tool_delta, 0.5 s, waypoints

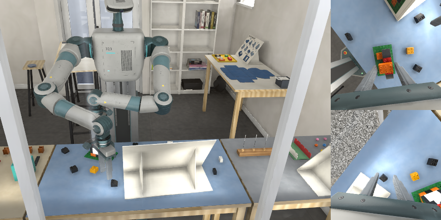R -250 849 1003, 0 100 0, -63 0 77, 52. L -334 832 1246, 0 100 0, -31 0 -95, 65. Base. Camera 934, 1 45 89, 100 -3 0

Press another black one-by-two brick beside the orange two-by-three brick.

R500500500500500500500 L529478453501499519500 B500500500
